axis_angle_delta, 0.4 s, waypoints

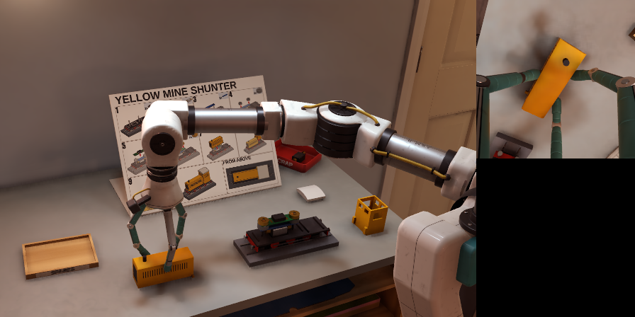R 535 289 44, 0 0 -100, 99 -16 0, 49, tips 0 -33 199, 25 16 199, -25 16 199. Camera -419 768 878, 72 -50 -48, -54 -84 5

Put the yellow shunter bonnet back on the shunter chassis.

position: -0.3 -1.7 3.1; gripper: 3.4; thumb: 0.0 0.6 -0.1; index: -0.2 -0.6 -0.1; middle: 0.2 -0.5 -0.1
